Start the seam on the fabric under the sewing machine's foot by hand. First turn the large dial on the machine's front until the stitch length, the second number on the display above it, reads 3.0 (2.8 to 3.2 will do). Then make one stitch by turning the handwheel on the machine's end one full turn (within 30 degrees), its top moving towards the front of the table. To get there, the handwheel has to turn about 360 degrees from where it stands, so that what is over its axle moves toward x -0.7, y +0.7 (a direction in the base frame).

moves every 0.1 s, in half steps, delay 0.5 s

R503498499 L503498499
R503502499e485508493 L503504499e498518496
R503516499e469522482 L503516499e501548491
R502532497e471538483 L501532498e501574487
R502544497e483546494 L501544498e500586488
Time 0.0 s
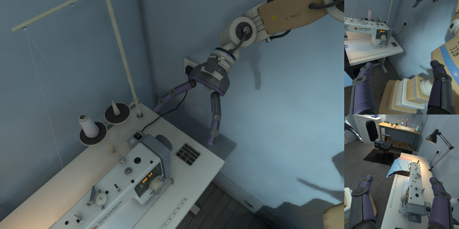C555 R502604318446546429417489555126t500426646i500574647e574542339 L526626196499541591588457520126t500575646i500426647e575576101

R503548499e490548501 L503548499e498584492
R504542500e495544501 L504542500e499574495
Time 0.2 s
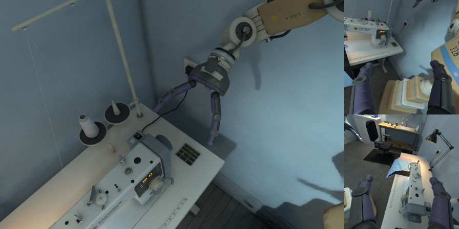C555 R502604318446545429417489555126t500426646i500574647e574542339 L526626196499541591588457520126t500575646i500426647e575576101

R504538500e497542501 L504538500e498572496
R503534499e498540499 L503534499e497570498
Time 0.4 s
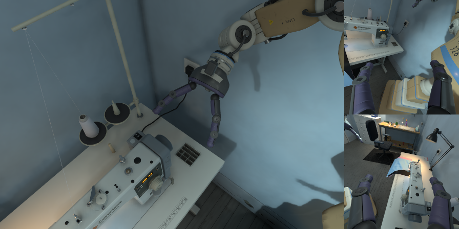C555 R502607318446546429417489555126t500426646i500574647e570543337 L526629196499541591588457520126t500575646i500426647e575581100

R503526499e501538498 L501528498e497566498
Re504524498 Le496552500
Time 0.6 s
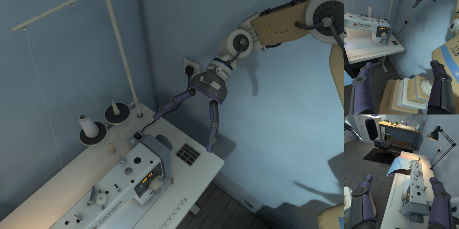C555 R501612318446546429417489555126t500426646i500574647e569548336 L526634196499541591588456520126t500575646i500426647e575590098

hold
hold
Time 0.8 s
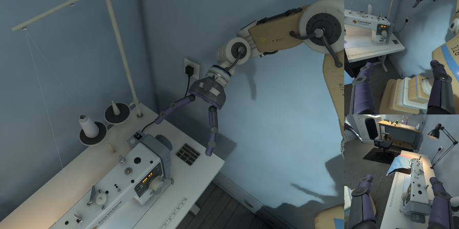C555 R502617318446546429417489555126t500426646i500574647e568553336 L526639196499541591588457520126t500575646i500426647e575599098

R503500499
hold
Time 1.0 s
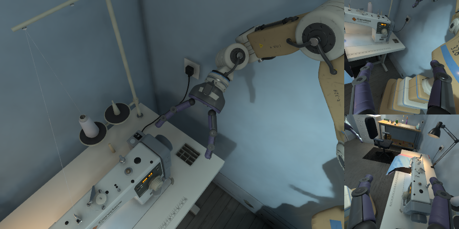C555 R502621318446546429417489555126t500426646i500574647e568558336 L526643196499541591588456520126t500575646i500426647e575606097

hold
R502504501501502498500
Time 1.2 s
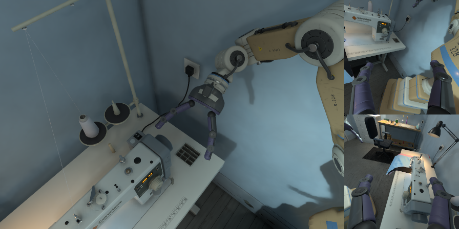C555 R502622318446546429417489555126t500426646i500574647e569560336 L526644195499541591588456521126t500575646i500426647e575613097

R498522511504508493500
R495550525510518487500e466508479
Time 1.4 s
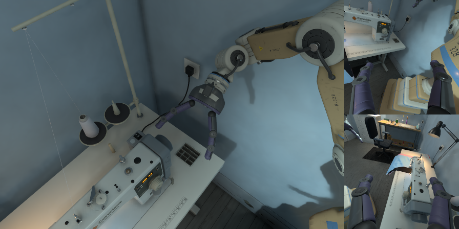C555 R502622318446546429417489555126t500426646i500574647e569560336 L526644195499541591588457521126t500575646i500426647e575613097

R493576543516526481500e448514466 L503498499
R499594560523534477500e435522456
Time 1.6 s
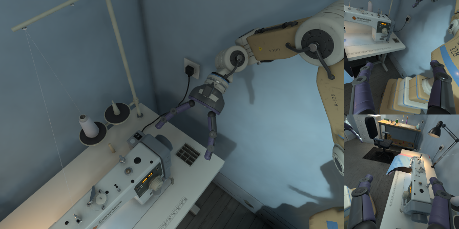C555 R502622318446546429417489555126t500426646i500574647e569560336 L526644196499541591588457520126t500575646i500426647e575613097

R508608580534538474500e426532444
R523614598547540472500e417546432
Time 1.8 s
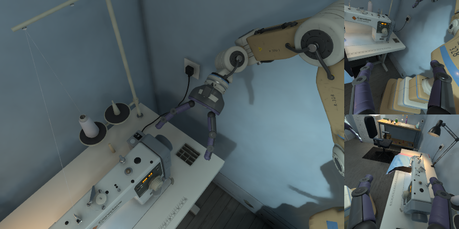C555 R501623319446547430418490556126t500426646i500574647e569560335 L526644196499541591588457520126t500575646i500426647e575613097

R536604610555538475500e416560426
R547584617563532477500e418576423
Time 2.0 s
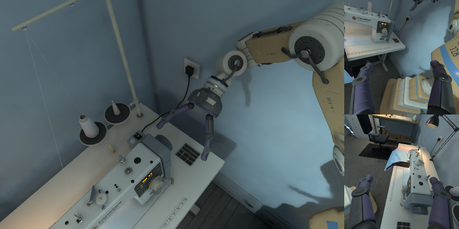C555 R500631322444553437422492562126t500426646i500574647e566561333 L526644196499541591588457521126t500575646i500426647e575613097

R549558616570524481500e424588417
R544530606572516485500e438594416
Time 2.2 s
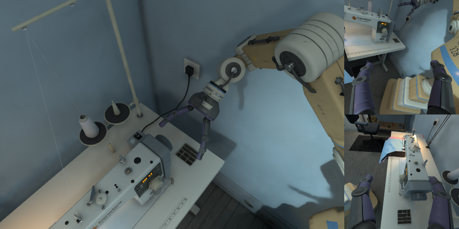C555 R500642330441564450431492572126t500426646i500574647e559563329 L526644196499541591588457521126t500575646i500426647e575613097

R535508589571506487500e451602419
R523490567563498489500e465596426
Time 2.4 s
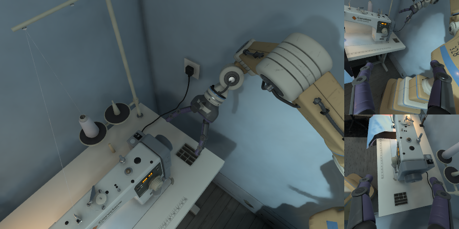C555 R503655342443577472440485579126t500426646i500574647e550568323 L526644196499541591588457521126t500575646i500426647e575613097

R511480548556492492500e477588433
R502478527544490496500e488574446
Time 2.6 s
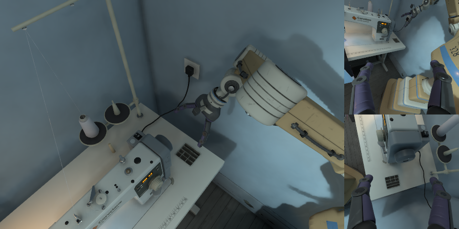C555 R508664356449586498447470580126t500426646i500574647e541576315 L526644195499541591588457521126t500575646i500426647e575613097

R500480516534490497500e493558461
R499488509520492498500e498540476
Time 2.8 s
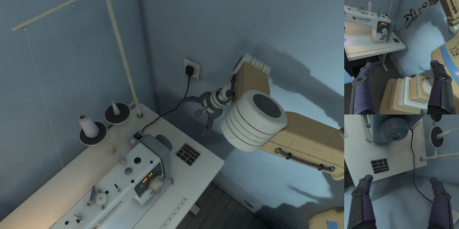C555 R513667368454586523448453572126t500426646i500574647e534586307 L526644195499541591588456521126t500575646i500426647e575613097

R501492505510496499500
hold
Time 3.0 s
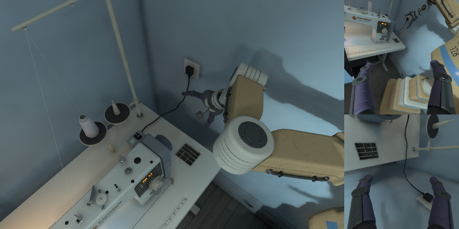C555 R515666375457580541445441558126t500426646i500574647e530596300 L526644195499541591588456521126t500575646i500426647e575613097

hold
hold
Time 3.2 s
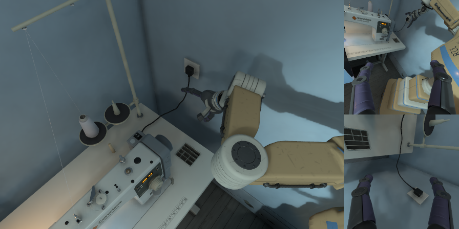C555 R515663378456574551442433546126t500426646i500574647e529604294 L526644195499541591588456521126t500575646i500426647e575613097

hold
hold
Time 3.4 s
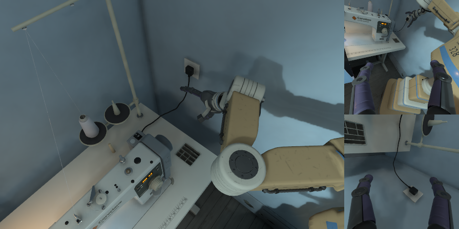C555 R514662379455571554440431541126t500426646i500574647e529608292 L526644195499541591588457520126t500575646i500426647e575613097

R504496500
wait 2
R495504497503496502500t500502500i500498500
R484512495509488505500t500512500i500488500
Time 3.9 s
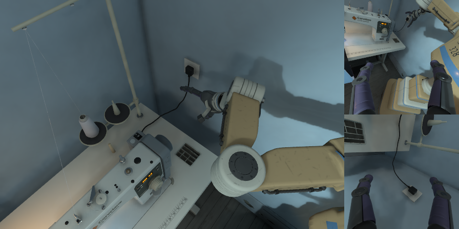C555 R514662379455571555440431540126t500426646i500574647e529609291 L526644195499541591588456520126t500575646i500426647e575613097

R468518499520476510500
R453524504530464513500t500511500i500489500
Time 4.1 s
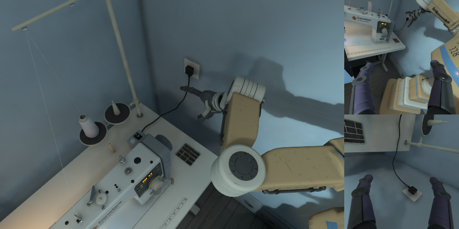C555 R514662379455571555440431540126t500426646i500574647e529608291 L526644195499541591588456520126t500575646i500426647e575613097

R444526504536452517500t500507499i500490499
R446522493538446518500t500506500i500489500e517604503
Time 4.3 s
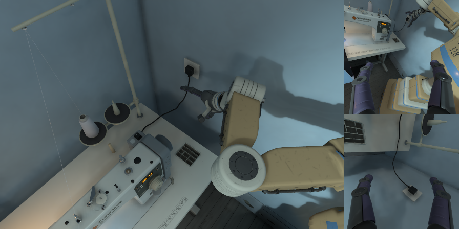C555 R514662379455570555440431540126t500426646i500574647e529608291 L526644195499541591588456520126t500575646i500426647e575613097

R462514463530446513500t500505500i500489500e534646497
R477506433521448508500t500506500i500488500e562674505
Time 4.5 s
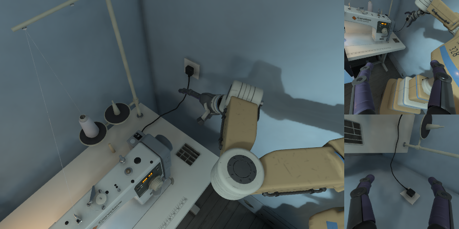C555 R511664378450567555439428533118t500432647i500567647e529611291 L526644195499541591588456520126t500575646i500426647e575613097

R491498422515456502500t500507500i500495500e594678510
R499496416505468499500t500508500i500495500e612654511
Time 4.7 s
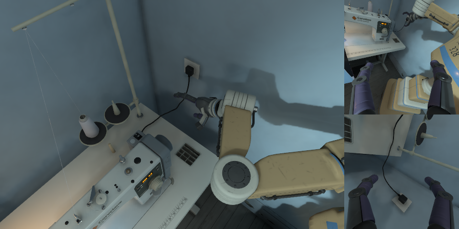C555 R505667379439557554439422514105t500439646i500561647e529618290 L526644195499541591588456520126t500575646i500426647e575613097

R503496409499474495500t500508500e610616510
R506494401495476492500t500499500i500493500e606586510
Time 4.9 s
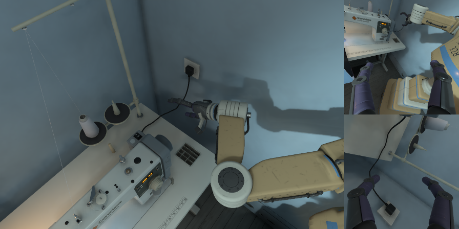C555 R499669377425547547443418491095t500443646i500554647e530629291 L526644195499541591588457521126t500575646i500426647e575613097

R505496391493476491500t500509500i500477497e601566514
R501500386493480491500t500502500i500499500e585548514
